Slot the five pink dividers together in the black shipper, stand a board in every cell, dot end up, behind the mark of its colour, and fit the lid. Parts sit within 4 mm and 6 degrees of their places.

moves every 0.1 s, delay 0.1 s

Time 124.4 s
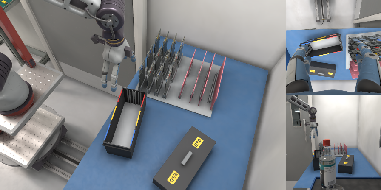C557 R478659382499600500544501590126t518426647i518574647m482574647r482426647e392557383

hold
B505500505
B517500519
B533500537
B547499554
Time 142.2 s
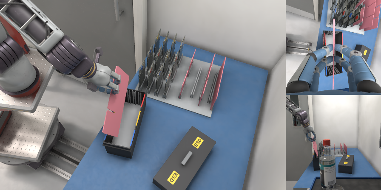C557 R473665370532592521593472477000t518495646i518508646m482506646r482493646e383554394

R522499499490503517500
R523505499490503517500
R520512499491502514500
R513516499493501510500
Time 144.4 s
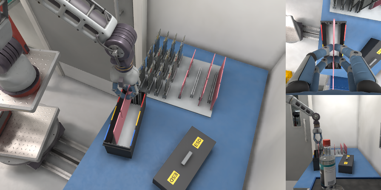C557 R484674369500600500598500480000t518495646i518508646m482506646r482493646e406562393

R500506500
R500506500
R500506500
R500505500
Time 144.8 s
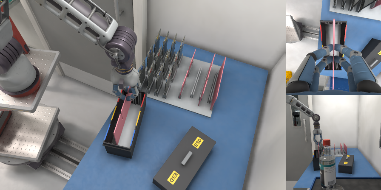C557 R485676369500600500598500480000t518495646i518508646m482506646r482493646e407563392

hold
hold
hold
R500506500
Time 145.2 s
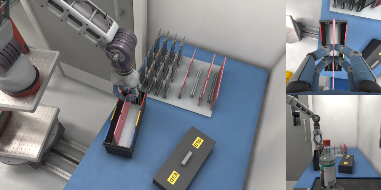C557 R484678369500600500598500480000t518495646i518508646m482506646r482493646e408563392

R500514500
R500523500
R500528499
R501531499
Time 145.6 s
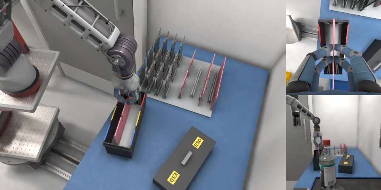C557 R484684369500600500598500480000t518495646i518508646m482506646r482493646e410565391

R500531500
R500530500
R500528500
R500521500
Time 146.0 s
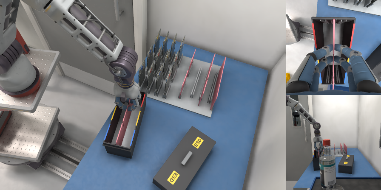C557 R484697369500600500598500480000t518495646i518508646m482506646r482493646e417569389

R500514500
R501506500
hold
hold
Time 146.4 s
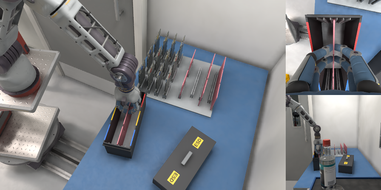C557 R484702369500600500598500480000t518495647i518508646m482506646r482493646e420571388

R501500500t500514493i500479489m500481490r500518491
R501501500t500505498i500493497m500493497r500506497
Rt500499500i500501500m500501500r500499500
hold
Ri500501500m500501500
R500498500t500500499i500501500m500501500r500500499
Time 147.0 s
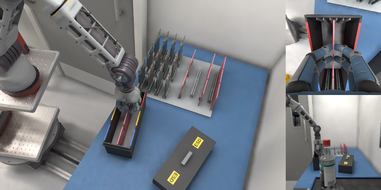C557 R485702369500600500598500480001t518492647i518509647m482508647r482491646e421571388

R500494500t500498499i500503499m500503499r500498499
R500489500t500494499i500505500m500505500r500495500
R500481500t500493499i500504500r500494500
R499474500t500496500i500502500r500496500
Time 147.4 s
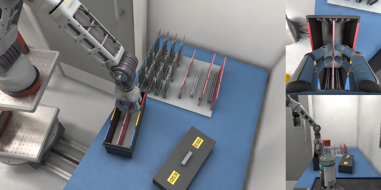C557 R485700369500600500598500480005t518490646i518511646m482510646r482489646e419570389

R499472500r500499500
R500475500t500501501r500501501
R500484500
hold
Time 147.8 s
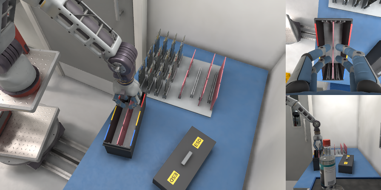C557 R485690369500600500598500480011t518486646i518513646m482513647r482486646e414567390

hold
hold
hold
hold
R501500500
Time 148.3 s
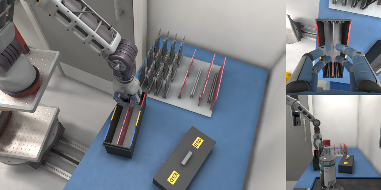C557 R484688369500600500598500480011t518487647i518513646m482513647r482486647e413566391

hold
hold
hold
B504499500
B514496500
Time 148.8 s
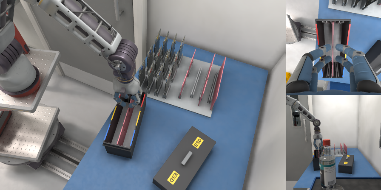C557 R485688369500600500598500480011t518487647i518513646m482513647r482486647e413566391

B529491500
B543486500
B554483500
B558482500
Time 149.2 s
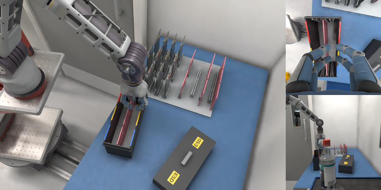C557 R494688365500600500598500480011t518487647i518513646m482513647r482486647e422566386

B558482500
B553484499
B544487500
B530490500
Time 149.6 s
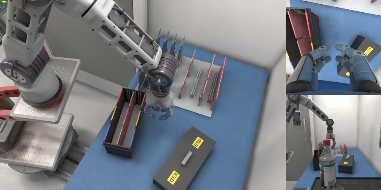C557 R516688354500600500598500479011t518487647i518513646m482513647r482487647e444566376

B514495500
hold
hold
hold
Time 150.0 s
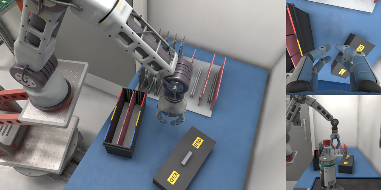C557 R524688350500600500598500479011t518487647i518513646m482513647r482487647e452566372

hold
hold
R505500506t500499500i500501500m500501500r500499500
R510500513t500498500i500502500m500502500
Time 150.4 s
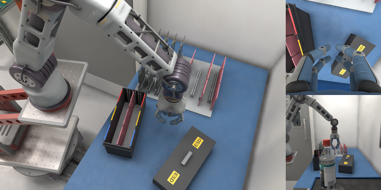C557 R523688351500600500598500479011t518487647i518513646m482513647r482487647e452566372

R518501522500501500500
R523501529500502500500r500499500
R530502537500503500500
R534501542500503500500
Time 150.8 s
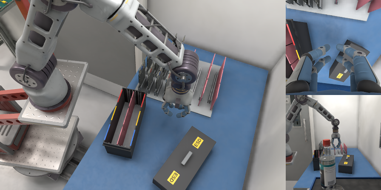C557 R531688360500600500597500478014t518485647i518515646m482515647r482485647e456568375

R536501544500504500500
R536501544501504500500
R536502544501504500500
R536502544501504500500
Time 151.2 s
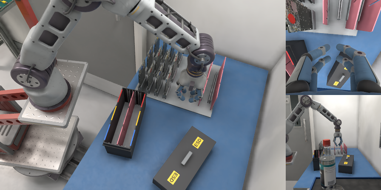C557 R546689378499600500596501473014t518485647i518515646m482515647r482485647e465574382

R536501545500504500500
R536501544500504500500
R536501544500504500500
R536502543501504499500
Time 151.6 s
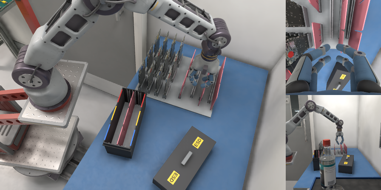C557 R560689396499600499594501467014t518485647i518515646m482515647r482485647e475582390

R533504540501503499500
R528507534
R519509524500501500500
R512511515
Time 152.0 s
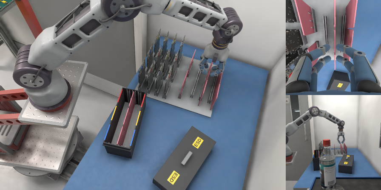C557 R573691411499600500593501464014t518485647i518515646m482515647r482485647e484594398

R505509507
R502507502
R500503499
R500503499
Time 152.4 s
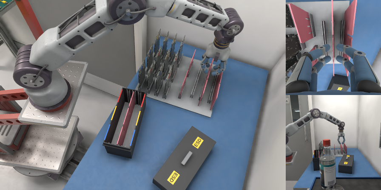C557 R575695414499600500593501463014t518485647i518515646m482515647r482485647e488599400

hold
hold
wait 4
R499499501
hold
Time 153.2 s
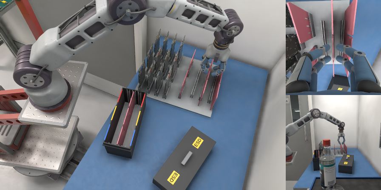C557 R575695413499600500593501463014t518485647i518515646m482515647r482485647e488599400

hold
hold
R500507500
R501514500
R501517500500501500500
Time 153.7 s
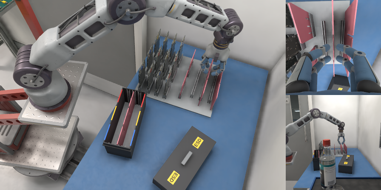C557 R575696414499600500593501463014t518485647i518515646m482515647r482485647e488599400

R500514500
R500509500
R500504500
hold
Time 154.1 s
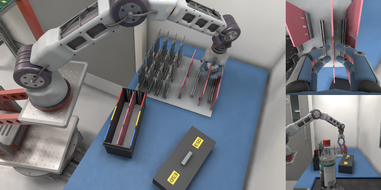C557 R575701414499600500593501462014t518485647i518515646m482515647r482485647e489601401

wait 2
Rt500504500i500497500m500497500r500504500
R500501500t500506500i500496500m500495500r500506500
Ri500496500
Rt500506500i500496500m500495500r500506500
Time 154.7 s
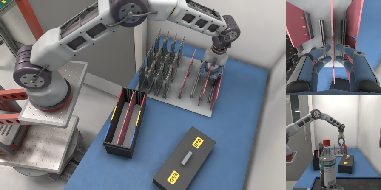C557 R575702414499600500593501462010t518488647i518513646m482513647r482488647e489601401

Rt500506500i500496500m500495500r500506500
Ri500496500m500495500
Rt500501499i500495500m500499499r500501499
Rt500504498i500497499m500495498r500505498
